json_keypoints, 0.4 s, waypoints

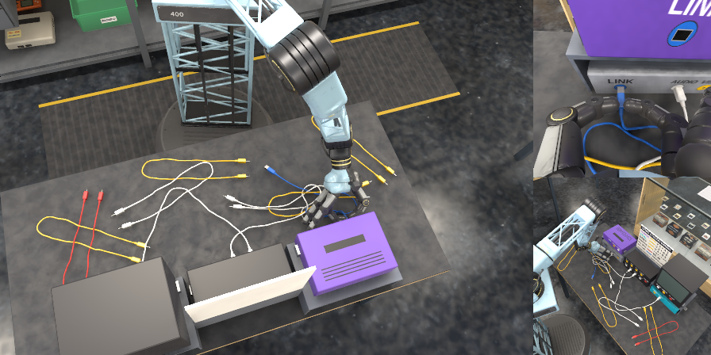R 635 470 35, 76 18 -63, 25 -97 2, 5, tips 0 -16 159, 30 127 155, 0 12 161, -30 127 155. Base. Camera 1095 138 1374, -41 5 -91, 0 100 6
{"arm": {"points": [544.8, 447.8, 110.6, 632.3, 481.8, 34.9, 638.6, 457.4, 35.5], "thumb": [0.0, -16.5, 158.9], "index": [30.3, 127.0, 154.7], "middle": [0.0, 12.0, 160.9], "ring": [-30.3, 126.9, 154.9]}, "base": [0.0, 0.0, 0.000]}

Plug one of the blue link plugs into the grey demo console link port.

{"arm": {"points": [553.2, 450.3, 110.4, 641.3, 482.1, 34.7, 646.4, 462.8, 35.1], "thumb": [0.0, -1.8, 149.8], "index": [30.3, 127.4, 154.9], "middle": [0.0, -10.2, 146.6], "ring": [-30.3, 126.4, 155.3]}}
